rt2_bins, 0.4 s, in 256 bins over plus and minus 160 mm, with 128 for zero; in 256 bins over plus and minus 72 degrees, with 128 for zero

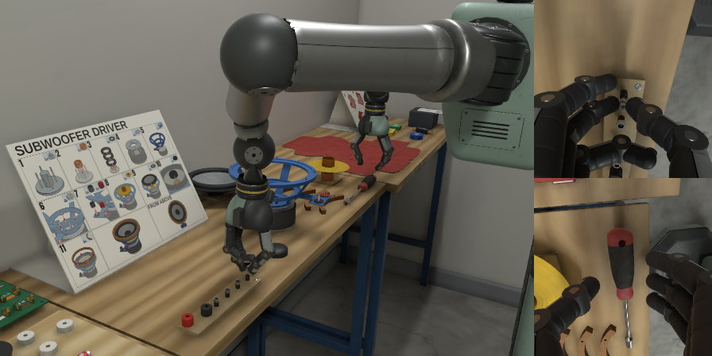R 401 -407 930, -1 1 -100, -100 2 1, 44, tips 0 -32 145, 23 30 147, 0 30 147, -23 30 146. L 429 285 892, 3 1 -100, -100 1 -3, 5, tips 0 12 145, 23 -15 147, 0 -11 147, -23 20 108. Base. Camera -15 1076 1380, 43 -84 -32, -88 -47 3

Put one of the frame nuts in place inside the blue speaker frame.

0 128 128 128 128 128 128 166 128 128 128 128 128 128 128 128 128 128 128 128 137 108 173 129 128 118 255 128 128 128 128 128 128 128 128 128 128 128 128 128 128 128
